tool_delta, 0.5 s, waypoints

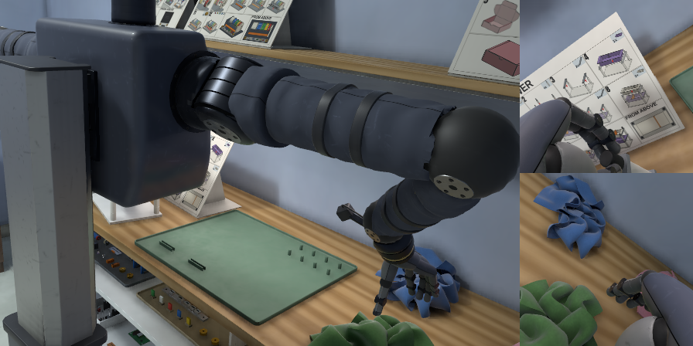R 302 501 805, 0 100 0, 78 0 62, 96, tips 15 -12 123, 21 106 124, 4 106 125, -13 107 122, -28 104 102. L -289 413 1451, 3 100 0, -63 2 -78, 9, tips 15 -36 123, 24 -58 125, 7 -60 125, -10 -43 56, -22 -42 51. Base. Camera 653, 2 31 95, 100 -8 0

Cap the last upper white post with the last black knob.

R499500499 L500500508500500500491t501484494i497509496m499510496r500500500l501502501 B500500500
